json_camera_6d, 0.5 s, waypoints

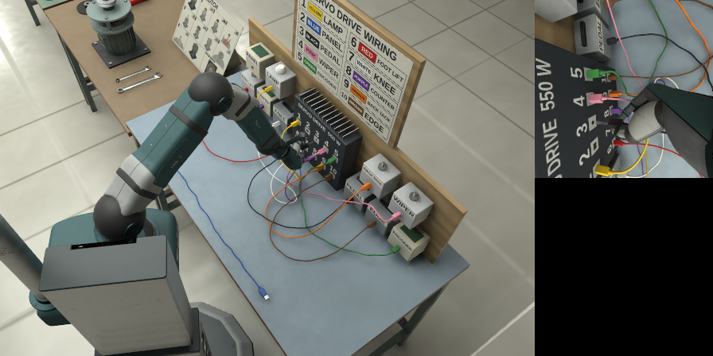R 116 -99 1573, 38 -47 80, 18 88 43, 5, tips 16 33 124, 16 60 125, 6 45 63. Base. Camera 2158, 0 -59 -80
{"arm": {"position": [0.116, -0.099, 1.573], "rotation": [0.906, 0.021, -0.422, 0.181, 0.884, 0.432], "gripper": 0.005, "thumb": [0.016, 0.033, 0.124], "index": [0.016, 0.060, 0.125], "middle": [0.006, 0.045, 0.063]}, "base": [0.000, 0.000, 0.000]}

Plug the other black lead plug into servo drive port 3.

{"arm": {"position": [0.127, -0.104, 1.577], "rotation": [0.906, 0.021, -0.423, 0.181, 0.884, 0.431], "gripper": 0.000, "thumb": [0.016, 0.038, 0.122], "index": [0.017, 0.054, 0.123], "middle": [0.006, 0.045, 0.063]}, "base": [0.000, 0.000, 0.000]}
